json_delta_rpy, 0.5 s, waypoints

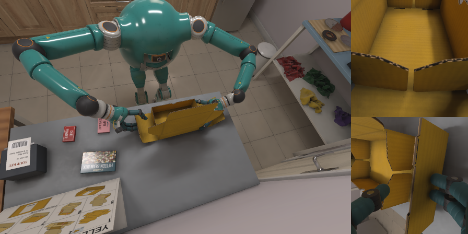R 521 -194 88, 17 71 -69, 15 -71 -69, 51, tips 0 -34 145, 12 34 147, -12 34 147. L 532 103 25, 2 -88 -48, -100 -1 -3, 126, tips 0 84 139, 12 -80 141, -12 -79 142. Base. Camera 810 -226 798, -35 26 -90, 31 94 15

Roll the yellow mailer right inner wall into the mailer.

{"right": {"position": {"x": -1.4, "y": 81.8, "z": 37.4}, "rotation": {"roll": -4.4, "pitch": -7.7, "yaw": -0.8}, "grip": 0.39, "thumb": {"thumb_x": 0.0, "thumb_y": -0.1, "thumb_z": 0.0}, "index": {"index_x": 0.0, "index_y": -1.3, "index_z": -0.1}, "middle": {"middle_x": 0.0, "middle_y": -2.7, "middle_z": 0.1}}, "left": {"position": {"x": 0.0, "y": 0.0, "z": -1.0}, "rotation": {"roll": 0.1, "pitch": 0.0, "yaw": 0.0}, "thumb": {"thumb_x": 0.0, "thumb_y": -18.7, "thumb_z": 7.3}, "index": {"index_x": 0.0, "index_y": 12.5, "index_z": 4.7}, "middle": {"middle_x": 0.0, "middle_y": 21.9, "middle_z": 6.6}}, "base": {"forward": 0.0, "left": -0.1, "turn_left": 0.0}}
